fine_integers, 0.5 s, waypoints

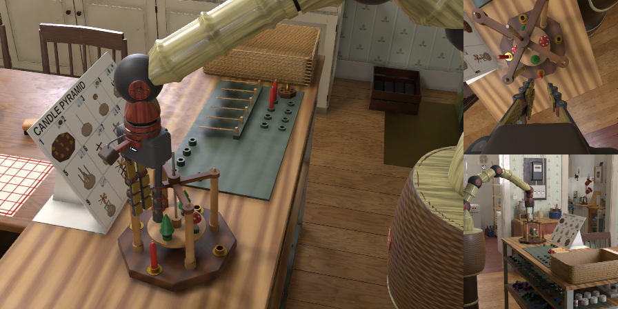R 696 266 204, 0 -1 -100, -91 41 -1, 30. Base. Camera 365 1044 907, 18 -80 -57, -97 -23 2
69578,26618,20411,17000,-26419,144,2950,0,0,0

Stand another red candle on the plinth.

68614,20532,31384,18272,-25539,78,2950,-7,-4,2
